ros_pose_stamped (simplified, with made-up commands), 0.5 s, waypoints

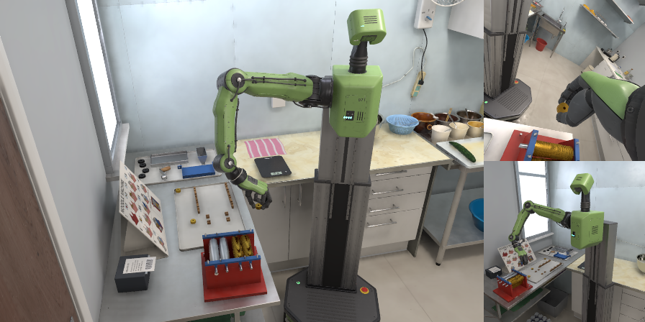R 387 -332 1112, -2 5 -100, -11 99 6, 18, tips 15 29 124, 24 61 125, 7 63 125, -10 43 56. Base. Camera 1568 -146 1973, -85 -18 -49, -18 98 -3
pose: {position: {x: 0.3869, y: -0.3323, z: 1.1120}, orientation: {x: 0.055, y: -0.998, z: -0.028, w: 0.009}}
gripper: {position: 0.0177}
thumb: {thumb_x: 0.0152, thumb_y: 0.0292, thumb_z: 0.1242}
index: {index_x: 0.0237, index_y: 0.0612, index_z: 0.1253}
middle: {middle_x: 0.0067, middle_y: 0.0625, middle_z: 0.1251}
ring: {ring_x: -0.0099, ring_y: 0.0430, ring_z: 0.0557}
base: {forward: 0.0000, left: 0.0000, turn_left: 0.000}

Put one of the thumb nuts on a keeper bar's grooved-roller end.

pose: {position: {x: 0.3979, y: -0.3209, z: 1.1361}, orientation: {x: 0.144, y: -0.989, z: -0.026, w: 0.012}}
gripper: {position: 0.0030}
thumb: {thumb_x: 0.0161, thumb_y: 0.0407, thumb_z: 0.1213}
index: {index_x: 0.0225, index_y: 0.0549, index_z: 0.1235}
middle: {middle_x: 0.0064, middle_y: 0.0571, middle_z: 0.1232}
ring: {ring_x: -0.0099, ring_y: 0.0431, ring_z: 0.0556}
base: {forward: 0.0001, left: 0.0000, turn_left: 0.000}
